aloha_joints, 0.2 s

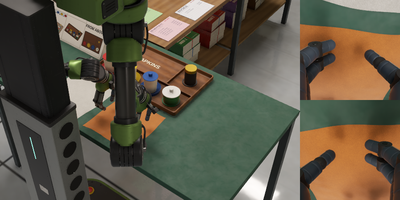R joints -39 -40 127 -29 -58 -131, 253 -141 837, 1 0 -100, -100 1 -1, 44, tips 0 -31 145, 12 30 147, -12 30 147. L joints -58 -29 122 -35 -72 -118, 255 54 838, 0 0 -100, 100 -2 0, 44, tips 0 31 146, 12 -30 147, -12 -30 147. Torso joints 685. Base. Camera -771 -979 2168, 58 45 -67, 61 -79 -1
[-1.014, -0.506, 2.127, -0.606, -1.254, -2.059, 0.35, 0.000, 0.031, 0.146, 0.012, -0.030, 0.147, -0.012, -0.030, 0.147, -0.677, -0.693, 2.213, -0.512, -1.005, -2.289, 0.35, 0.000, -0.031, 0.145, 0.012, 0.030, 0.147, -0.012, 0.030, 0.147, 0.685, 0.000, 0.000, 0.000]

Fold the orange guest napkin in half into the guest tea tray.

[-1.000, -0.496, 2.075, -0.599, -1.219, -2.050, 0.35, 0.000, 0.031, 0.146, 0.012, -0.030, 0.147, -0.012, -0.030, 0.147, -0.661, -0.679, 2.163, -0.503, -0.972, -2.290, 0.35, 0.000, -0.031, 0.145, 0.012, 0.031, 0.147, -0.012, 0.030, 0.147, 0.685, 0.000, 0.000, 0.000]
